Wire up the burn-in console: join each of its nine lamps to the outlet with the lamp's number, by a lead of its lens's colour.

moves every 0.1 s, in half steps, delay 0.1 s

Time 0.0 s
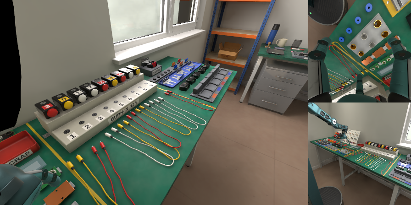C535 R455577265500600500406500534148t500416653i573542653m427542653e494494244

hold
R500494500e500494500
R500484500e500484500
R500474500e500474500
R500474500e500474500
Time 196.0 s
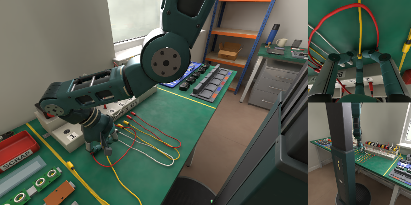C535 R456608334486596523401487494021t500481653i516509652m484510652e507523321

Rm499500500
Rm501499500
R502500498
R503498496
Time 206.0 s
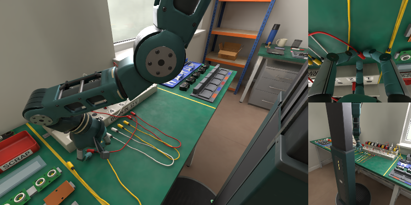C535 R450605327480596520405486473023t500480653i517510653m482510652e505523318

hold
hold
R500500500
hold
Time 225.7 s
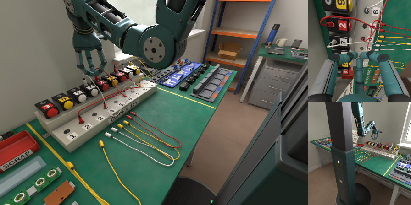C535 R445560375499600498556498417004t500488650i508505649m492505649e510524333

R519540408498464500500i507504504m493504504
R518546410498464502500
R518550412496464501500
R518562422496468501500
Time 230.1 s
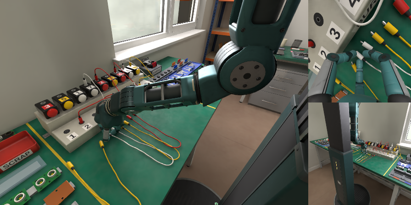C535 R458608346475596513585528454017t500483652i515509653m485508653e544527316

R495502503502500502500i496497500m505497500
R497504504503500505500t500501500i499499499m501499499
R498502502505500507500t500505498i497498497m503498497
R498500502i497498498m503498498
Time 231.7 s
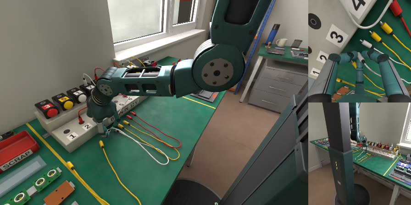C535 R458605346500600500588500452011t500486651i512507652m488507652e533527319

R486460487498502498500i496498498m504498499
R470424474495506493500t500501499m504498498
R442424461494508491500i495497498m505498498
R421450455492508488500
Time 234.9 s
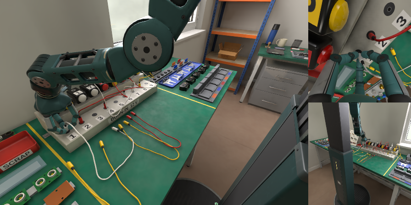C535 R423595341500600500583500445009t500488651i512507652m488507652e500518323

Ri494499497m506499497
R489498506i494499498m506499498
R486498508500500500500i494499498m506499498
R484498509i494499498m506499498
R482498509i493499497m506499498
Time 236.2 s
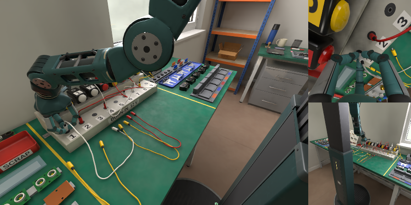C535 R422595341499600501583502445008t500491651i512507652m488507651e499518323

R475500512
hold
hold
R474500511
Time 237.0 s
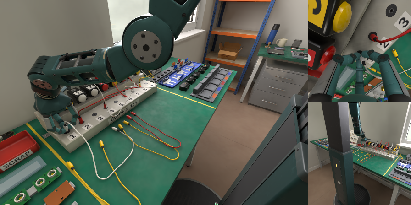C535 R422595342498600502583503444007t500494650i513507652m488507652e498518323

hold
hold
hold
R478500510500500500500
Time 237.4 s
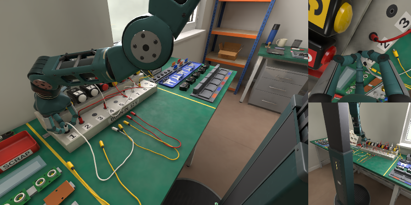C535 R422595342497600502583504444006t500495649i513507652m488507652e498518323

R482500507505500507500
R489498504506498511500
R496494501508498514500
R502496498509500516500
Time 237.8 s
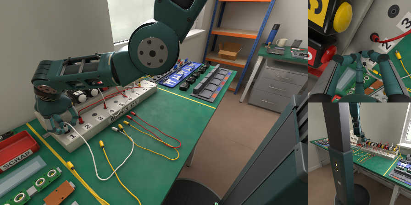C535 R421596342489599507583513445007t500493650i513507652m488507651e505521321

R507498495510500514500m505497498
R509502494t500499500
R505500495502500502500
hold
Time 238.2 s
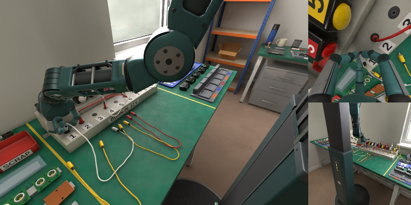C535 R422595342482598512581522446010t500488651i513507652m488507652e509523320

hold
hold
hold
hold
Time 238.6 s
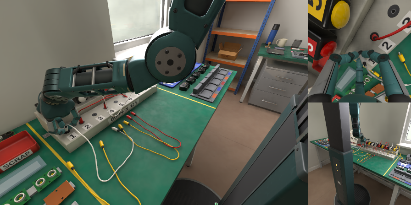C535 R422595341481597512581522446010t500488651i513507652m488507652e510523320

hold
hold
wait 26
R502496500500508500500
R502494498500518500500
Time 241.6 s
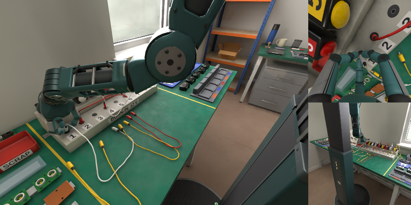C535 R422595341482597512581522446010t500488651i513507652m488507652e510523320

R501492496498528498500
R501496496498532498500
R498496498495532495500
R500500500493532493500
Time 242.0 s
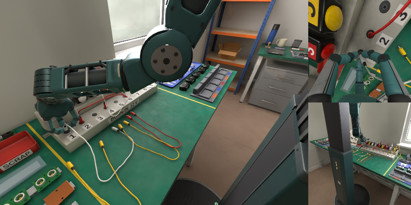C535 R422594341484598514571521433010t500488651i513507652m488507652e507522319

R498498502489532492500
R497500504489532492500
R497500506487532492500
R497500504487530492500
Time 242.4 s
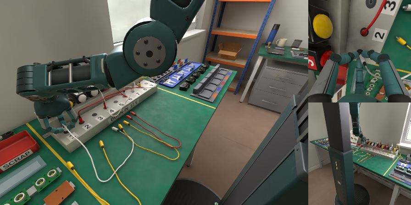C535 R422594341492599511554513417010t500488651i513507652m488507652e499518319

R497500504485530491500
R497500506485528493500
R499500504491518496500
hold
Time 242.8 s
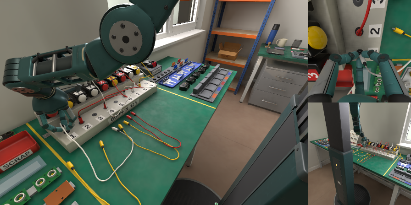C535 R422594342499600500534501406010t500488651i513507652m488507652e490513321

hold
hold
hold
hold
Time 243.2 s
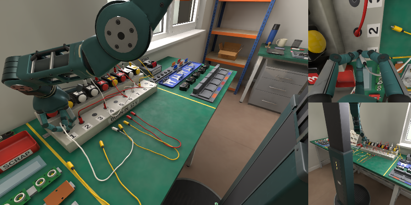C535 R422594342500600500533500406010t500488651i513507652m488507652e490513321

hold
hold
hold
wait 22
R498506498
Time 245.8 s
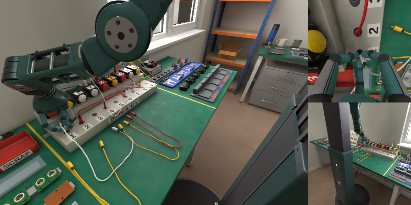C535 R422594342500600500533500406010t500488651i513507652m488507652e490513321

R498510498
R498510500
R500508502
hold
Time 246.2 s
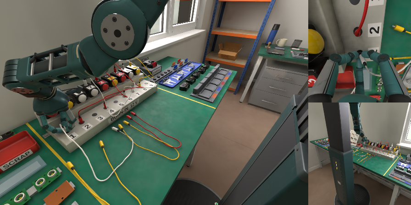C535 R422596342500600500533500406010t500488651i513507652m488507652e488512321

R499502504
R499502506
R499502508
hold
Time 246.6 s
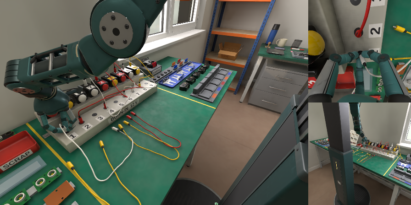C535 R421596342500600500533500406010t500488651i513507652m488507652e488511321

hold
hold
hold
hold
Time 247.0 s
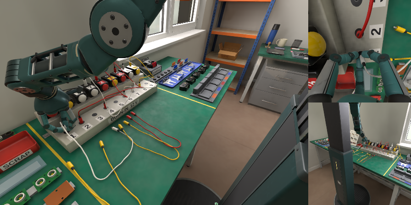C535 R421596343500600500533500406010t500488651i513507652m488507652e487511322

hold
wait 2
R497502504485500493500
R497502506474500489500
R495502505479500492500
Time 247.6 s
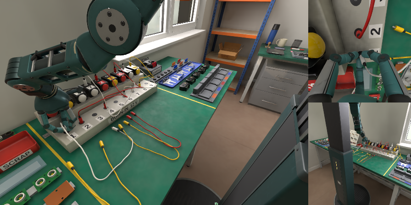C535 R421596343503600491533491406010t500488651i513507652m488507652e484508324

hold
R498504500
R498506500
R498510502
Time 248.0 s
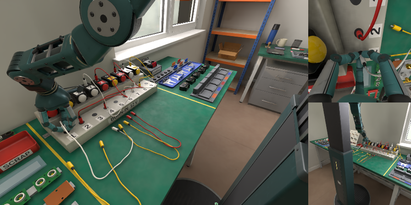C535 R421596343504599488533488406009t500490650i513507652m488507652e483507325

R498510502498500500500
hold
R498510500t500497501
hold
hold
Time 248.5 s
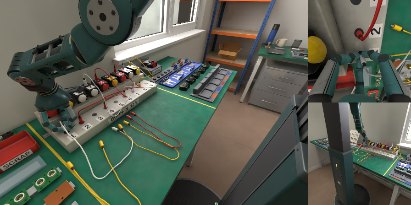C535 R421596343504599489533488406008t500491650i513507652m488507652e482507325

hold
hold
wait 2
R498504500
R500498498496502497500
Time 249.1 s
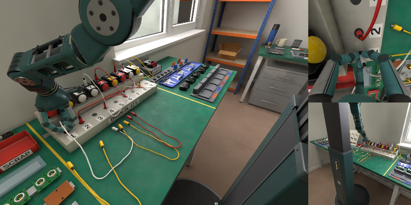C535 R421596343503599489532488406009t500491650i513507652m488507652e483507325

R500496500496514497500
R500496502496526499500
R502496502496534499500
R504498501498534500500
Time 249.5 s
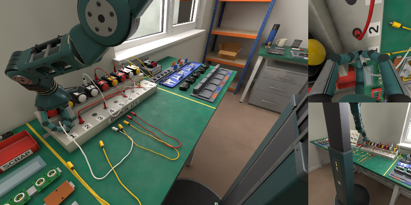C535 R421596343503599486521486403010t500488651i513507652m488507652e481506326

R502498500500522500500
hold
hold
hold
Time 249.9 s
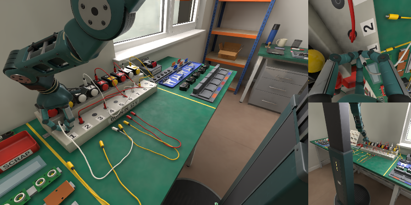C535 R421596343501599486508486401010t500488651i513507652m488507652e480505326

hold
hold
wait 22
R500502498498502500500
R501504496
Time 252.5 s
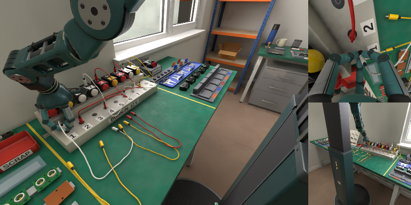C535 R422596343501599485508485401010t500488651i513507652m488507652e480505326

R501504496500500500500
R500504498
R500504500508500501500
R500502502516500501500
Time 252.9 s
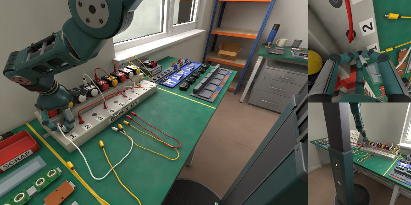C535 R422596342501599486508486401010t500488651i513507652m488507652e479504326

R500500502518500501500
R500500502516500501500
hold
R500502502504500501500
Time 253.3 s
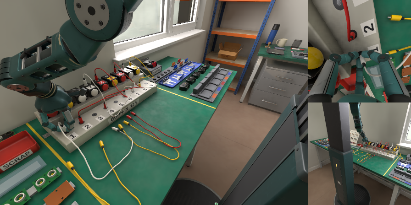C535 R422596343500600497508497400010t500488651i513507652m488507652e479505323

hold
hold
hold
hold
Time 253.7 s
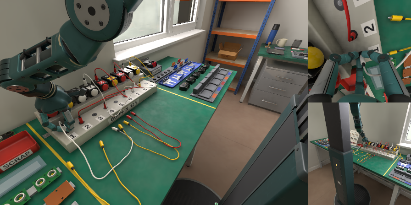C535 R422596343500600498508498400010t500488651i513507652m488507652e480505322

hold
hold
Rt500501499i493496497m507496497
R500500502t500505498i488493494m512493494
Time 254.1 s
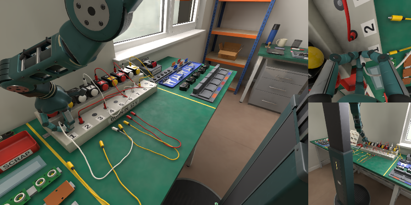C535 R422596343500600498508498400010t500488650i513507652m488507652e480505322

Rt500508496i484491491m515491491
hold
R500500502492500499500
R500500502484500499500
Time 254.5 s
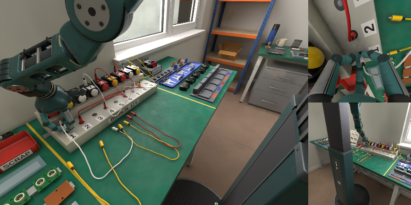C535 R422596343500600496508496400005t500494648i512507652m489506651e480505323

R500502502t500501499
hold
R500504500
hold
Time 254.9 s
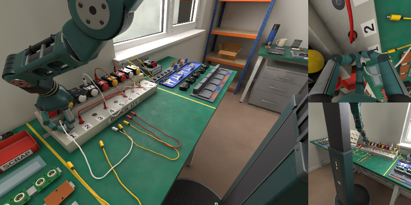C535 R422597343500600490507490401005t500494647i512507652m489506651e480505325

R500506500m515492491
R500508500
R500508500
Rt500501500i484491491
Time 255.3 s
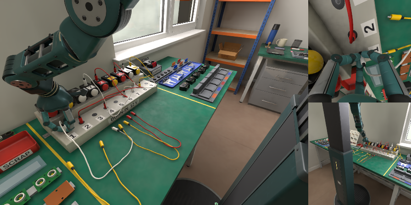C535 R421597343500600490508490401005t500494647i512507652m489506651e478503325

hold
hold
R500508500
R500510500
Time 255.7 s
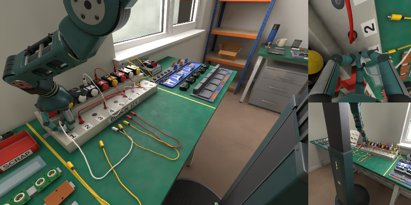C535 R421597343500600490508490401005t500494647i512507652m489506651e478503325

R500510500
R500512500
R502514500m514492492
R502512498
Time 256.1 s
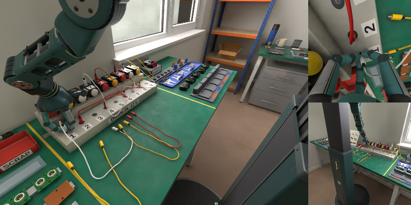C535 R421598343500600490508490401005t500494648i512507652m489506651e475500325

hold
hold
R502506500
R500502500t500498501i488494494m511495495
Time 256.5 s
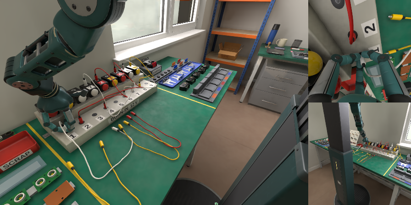C535 R421598343500600490508490401005t500494648i512507651m489506651e475500325

R500502500t500496502i491495495m508496496
R500502500t500495502i493496496m506498497
R500500500500500500500t500495502i495497498m504498498
R500496500i496497499m503498499
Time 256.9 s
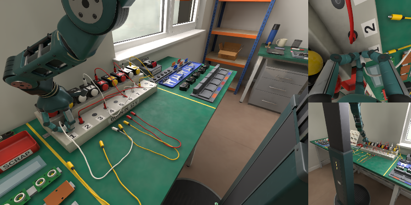C535 R421598343501600490508490401009t500490650i513507652m489506651e477503325

R500496500t500497501i496498499m503498499
R500494498t500498501i496498498m503499499
Ri497498498m502499499
Rt500499501
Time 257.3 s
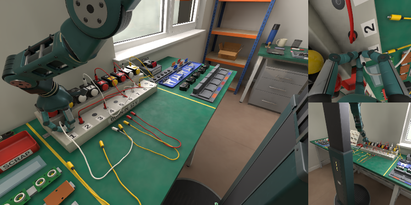C535 R422597343501600490507490401012t500486651i513508652m488507652e479505325

hold
Ri498499499
Rt500499500m502499499
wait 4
R500500500i498499499m501500499
Rt500499501i499500500m499500500
R501496496504500501500i501500500m498501500
R501492492510500500500
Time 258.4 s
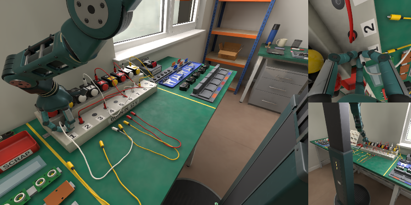C535 R421597343501600490508490401015t500484652i514508653m487508652e480505324

R504490491514500501500
R504490491514500501500
hold
hold
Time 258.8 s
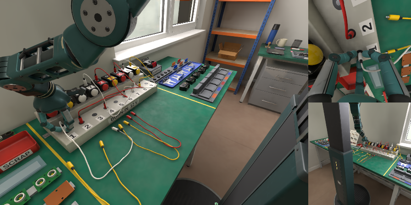C535 R422595342500600499508499400016t500484653i514508652m486508652e482507321

R502500502
hold
hold
Rt500503500i498499500m502499500
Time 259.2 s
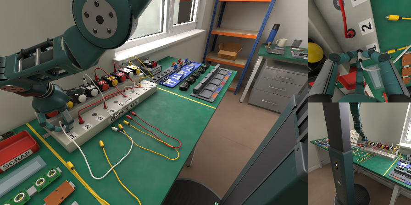C535 R422594342500600500508500400016t500484653i514508652m486508652e482507321

Rt500505500i496498500m504498500
Ri496498500
Rt500504498i495497498m505497498
Rt500510495i487492492m513492492
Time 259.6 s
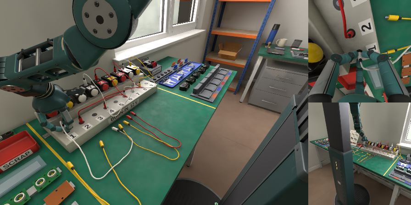C535 R422594341500600500508499400010t500488653i512507653m488507653e482507321

Rt500514492i481489487m519489487
R500500500t500514492i481489487m519489487
R500500500t500515491i480488486m521488486
R498502502t500516490i477487484m523487484
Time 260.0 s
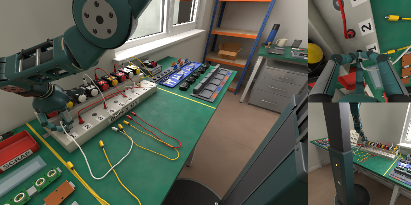C535 R422595342500600499508499400006t500490651i511506652m489506652e482507321

R498506502t500518489i476486482m525486482
R500510500t500518488i474485480m526485480
R500516500t500520487i473484478m528484478
R500520500t500521487i472484478m529484477
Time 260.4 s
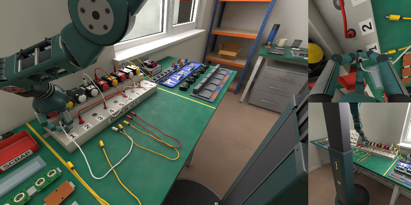C535 R422595342500600500508500400005t500491650i510506651m489506651e480505321

R502526500t500522485i470483475m531482474
R504528501t500525482i468481472m533481471
Ri467481471m534480469
R506526499t500526481i466480470m535480468
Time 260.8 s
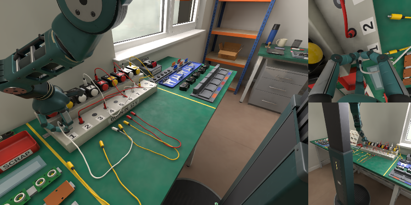C535 R421596342499600500508500400005t500492650i510506649m490506651e475500322

hold
hold
R506518499
R510508500
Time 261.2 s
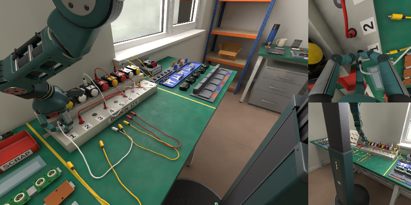C535 R421596342500600500508500400004t500492649i510506649m490506651e475500322

R512508500
hold
R510514500
R510518500
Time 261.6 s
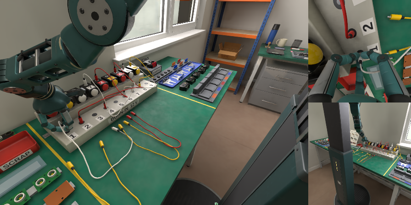C535 R421596342500600500508500400005t500492649i510506650m490506651e481506321

R510522500
R510526500
R510528500
R510530500
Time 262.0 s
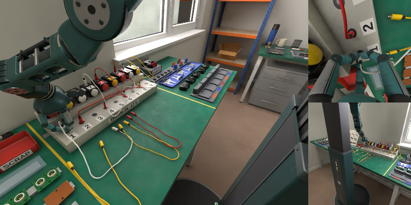C535 R421596342499600500508500400004t500492649i510506649m490506651e478503321

hold
hold
hold
hold
